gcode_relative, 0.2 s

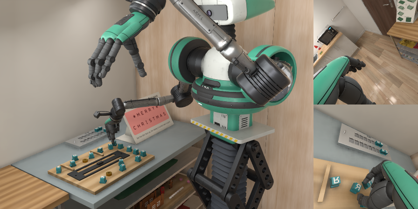R 245 -553 70, 0 3 -100, -9 -100 -3, 15, tips 15 26 124, 15 68 126, 7 43 74, -10 40 66, -22 39 59. L 562 248 575, 0 0 -100, -100 0 0, 96, tips 15 12 123, 21 -106 124, 4 -106 125, -13 -107 122, -28 -104 102. Base. Camera 875 902 728, -51 -81 -29, -84 54 -3

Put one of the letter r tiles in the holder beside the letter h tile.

T1 G91 G1 X5.2 Y-4.7 Z-7.8 A0.0 B0.0 C-0.5 S14.2
